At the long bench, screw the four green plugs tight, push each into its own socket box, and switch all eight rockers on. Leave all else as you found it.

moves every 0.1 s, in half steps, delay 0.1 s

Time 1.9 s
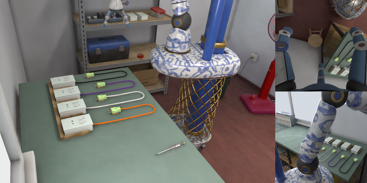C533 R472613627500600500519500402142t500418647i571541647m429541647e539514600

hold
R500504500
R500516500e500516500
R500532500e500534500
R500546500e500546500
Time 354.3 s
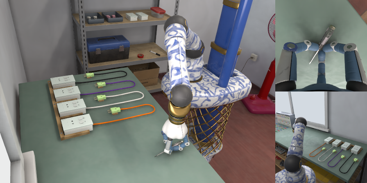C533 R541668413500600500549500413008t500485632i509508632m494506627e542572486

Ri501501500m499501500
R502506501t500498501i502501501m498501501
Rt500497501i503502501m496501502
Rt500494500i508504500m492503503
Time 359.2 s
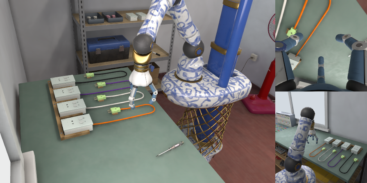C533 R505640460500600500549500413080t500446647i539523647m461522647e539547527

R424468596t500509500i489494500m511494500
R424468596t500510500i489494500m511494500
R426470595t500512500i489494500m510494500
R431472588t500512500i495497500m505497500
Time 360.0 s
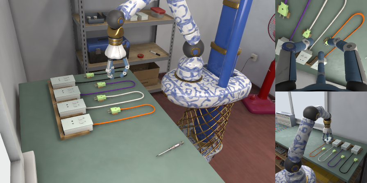C533 R481630491500600500549500413032t500474646i519511646m480511646e540544541

R500500500t500501501
Rm493504503
hold
hold
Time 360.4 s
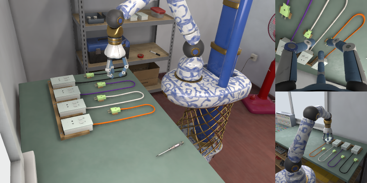C533 R481630491500600500549500413034t500475647i522513647m478512647e540544541

B496500500
B487499500
B478498500
B478498500
hold
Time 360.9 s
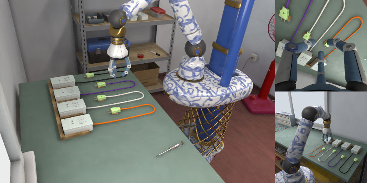C533 R486630494500600500549500413035t500475647i522513647m478512647e546544545

hold
hold
hold
hold
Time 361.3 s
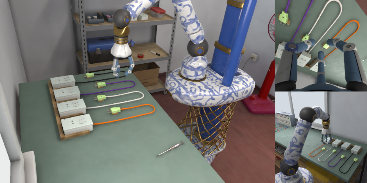C533 R488630494500600500549500413035t500475647i522513647m478512647e547544545

hold
hold
R497500503499504502500
R486504510501512504500
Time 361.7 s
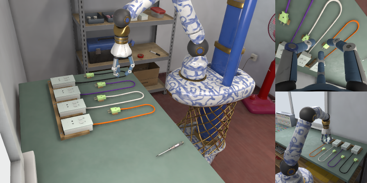C533 R488630494500600500548500413035t500475647i522513647m478512647e547544545

R474510519499522508500
R461516527497532514500e499500508
R450518540497544520500e500500513
R440520549494554523500e501500515
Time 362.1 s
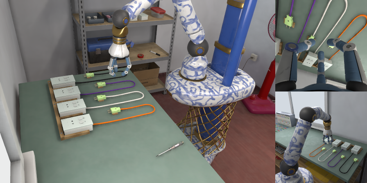C533 R482632498494600500535502406035t500475647i522513647m478513647e547544546

R433522559491562526500e501498515
R427522568488568530500e502498518
R425520575482572534500e504498518
R427518582475576536500e505496521
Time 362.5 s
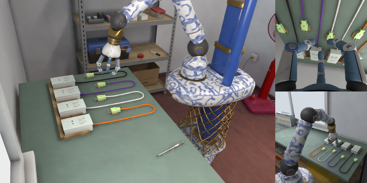C533 R466637511474596501486497401035t500475647i522513647m478513647e546544550

R432514586468578536500e505496521
R437512588463576534500e507496522
R448510588455574533500e507498522
R458508585449570531500e509496522
